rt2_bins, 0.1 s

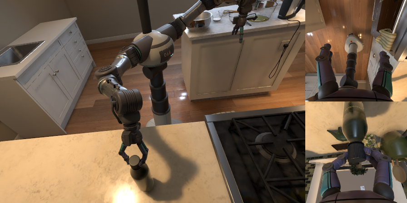R 422 -510 1102, 36 -42 -83, 77 64 1, 23, tips 0 -17 95, 8 18 95, -8 17 96. L 359 271 1133, 0 0 -100, 64 -76 0, 83, tips 0 50 96, 8 -49 97, -8 -49 97. Camera 628 -570 1513, -56 44 -70, 72 68 -14

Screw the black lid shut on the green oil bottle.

0 128 128 126 128 128 114 231 128 128 128 128 128 128 128 128 128 128 128 128 128 128 128 0 128 128 128 128 128 128 128 128 128
